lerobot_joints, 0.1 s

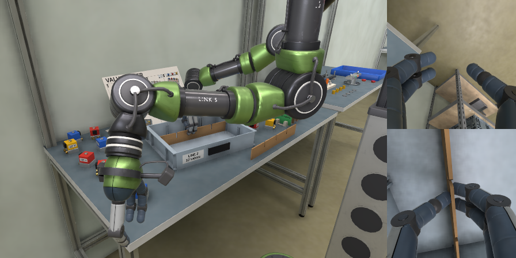R joints -30 31 38 -29 -48 -122, 579 37 48, -14 2 -99, -97 21 15, 0, tips 0 -7 144, 12 7 146, -12 7 146. L joints 65 -9 108 -36 -81 -115, 172 567 151, 0 0 -100, -64 76 0, 40, tips 0 29 145, 12 -28 146, -12 -28 146. Torso joints 816. Base. Camera -169 730 512, 66 -63 -41, -69 -72 1
{"right_j1.pos": -30.1, "right_j2.pos": 31.4, "right_j3.pos": 37.5, "right_j4.pos": -28.8, "right_j5.pos": -48.4, "right_j6.pos": -122.5, "right_grip.pos": 0, "right_thumb_x.pos": 0.0, "right_thumb_y.pos": -7.4, "right_thumb_z.pos": 144.3, "right_index_x.pos": 11.5, "right_index_y.pos": 7.3, "right_index_z.pos": 146.1, "right_middle_x.pos": -11.5, "right_middle_y.pos": 7.2, "right_middle_z.pos": 146.2, "left_j1.pos": 65.0, "left_j2.pos": -9.4, "left_j3.pos": 107.9, "left_j4.pos": -36.1, "left_j5.pos": -81.0, "left_j6.pos": -114.6, "left_grip.pos": 31, "left_thumb_x.pos": 0.0, "left_thumb_y.pos": 28.8, "left_thumb_z.pos": 145.1, "left_index_x.pos": 11.5, "left_index_y.pos": -28.0, "left_index_z.pos": 146.5, "left_middle_x.pos": -11.5, "left_middle_y.pos": -28.0, "left_middle_z.pos": 146.5, "t1.pos": 816.3, "forward.pos": 0.0, "left.pos": 0.0, "turn_left.pos": 0.0}

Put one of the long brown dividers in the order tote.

{"right_j1.pos": -30.1, "right_j2.pos": 31.6, "right_j3.pos": 37.2, "right_j4.pos": -28.8, "right_j5.pos": -48.3, "right_j6.pos": -122.5, "right_grip.pos": 0, "right_thumb_x.pos": 0.0, "right_thumb_y.pos": -1.4, "right_thumb_z.pos": 142.3, "right_index_x.pos": 11.5, "right_index_y.pos": 1.3, "right_index_z.pos": 144.1, "right_middle_x.pos": -11.5, "right_middle_y.pos": 1.2, "right_middle_z.pos": 144.2, "left_j1.pos": 64.9, "left_j2.pos": -9.3, "left_j3.pos": 107.8, "left_j4.pos": -36.2, "left_j5.pos": -81.0, "left_j6.pos": -114.6, "left_grip.pos": 32, "left_thumb_x.pos": 0.0, "left_thumb_y.pos": 28.8, "left_thumb_z.pos": 145.1, "left_index_x.pos": 11.5, "left_index_y.pos": -28.3, "left_index_z.pos": 146.5, "left_middle_x.pos": -11.5, "left_middle_y.pos": -28.3, "left_middle_z.pos": 146.5, "t1.pos": 816.1, "forward.pos": 0.1, "left.pos": -0.1, "turn_left.pos": 0.0}
